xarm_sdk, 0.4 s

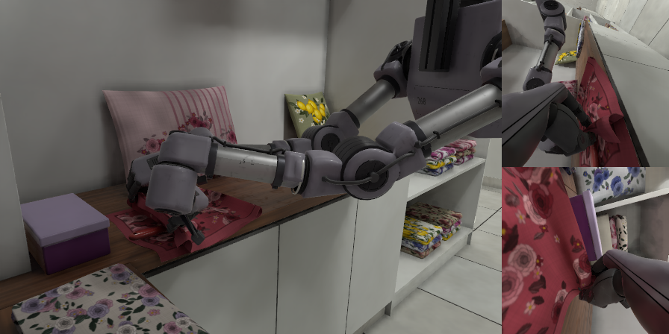R 792 -138 44, 52 -40 -75, 75 64 18, 0, tips 13 43 124, 21 56 125, 5 46 63, -12 43 56, -28 40 51. L 666 41 44, 43 -51 -74, 61 77 -17, 1, tips 14 -27 123, 20 -40 122, 5 -45 63, -12 -43 55, -28 -40 51. Base. Camera 590 771 376, -10 -96 -27, -99 11 1
right.set_servo_cartesian([791.5, -138.2, 43.9, 166.7, 39.7, 122.2])
right.set_gripper_position(0)
right.move_thumb(12.5, 43.4, 124.2)
right.move_index(21.2, 55.9, 125.4)
right.move_middle(5.0, 45.5, 63.1)
right.move_ring(-11.8, 43.2, 55.9)
right.move_little(-27.8, 40.2, 51.2)
left.set_servo_cartesian([666.0, 40.5, 43.7, -166.8, 40.2, 150.0])
left.set_gripper_position(9)
left.move_thumb(13.8, -26.6, 123.5)
left.move_index(19.8, -40.3, 121.8)
left.move_middle(5.0, -44.7, 62.9)
left.move_ring(-11.8, -42.9, 55.4)
left.move_little(-27.8, -40.4, 50.7)
base.move(0.0, 0.0, 0.0)

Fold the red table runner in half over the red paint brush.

right.set_servo_cartesian([756.5, -166.9, 99.5, 166.4, 39.8, 124.4])
right.move_thumb(15.9, 53.3, 120.1)
right.move_index(20.3, 45.6, 121.5)
right.move_middle(5.0, 45.4, 63.0)
right.move_ring(-11.7, 43.3, 55.8)
right.move_little(-27.5, 40.3, 51.2)
left.set_servo_cartesian([645.4, 22.9, 101.3, -166.7, 39.9, 146.6])
left.set_gripper_position(0)
left.move_thumb(16.3, -38.9, 120.4)
left.move_index(18.9, -28.9, 115.4)
left.move_middle(5.0, -44.2, 63.2)
left.move_ring(-11.6, -42.7, 55.5)
left.move_little(-27.4, -39.7, 51.2)
base.move(-0.2, -0.1, 0.0)
